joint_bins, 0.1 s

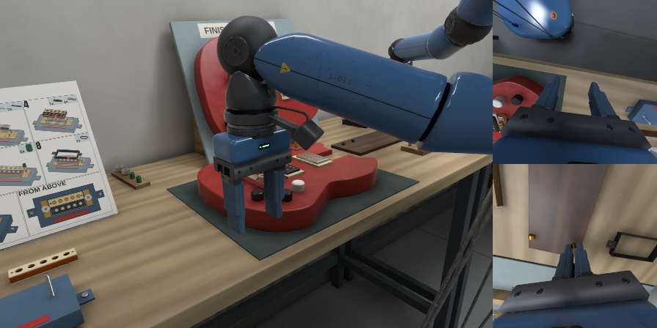R joints 42 35 49 0 -84 33, 489 -580 45, 0 0 -100, 97 26 0, 9. L joints 21 -15 123 0 -108 -31, 319 309 101, 0 0 -100, 17 99 0, 55. Torso joints 805. Base. Camera 13 624 340, 67 -66 -35, -71 -70 -5

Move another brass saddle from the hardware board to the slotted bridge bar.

125 122 148 128 114 124 15 128 128 128 128 128 128 150 128 128 128 128
